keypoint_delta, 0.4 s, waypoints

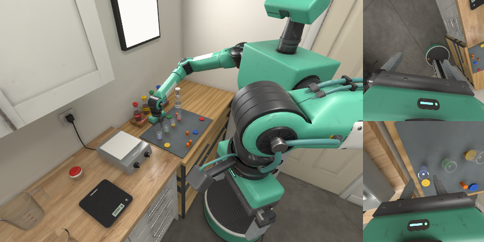R -162 800 895, 1 100 0, 64 0 77, 51. L 101 344 170, 0 100 0, -30 0 95, 110. Base. Camera 932, -1 64 77, 100 1 0

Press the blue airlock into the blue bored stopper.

R502504499497500502498501501 L500500500500500501500500501 B500500500
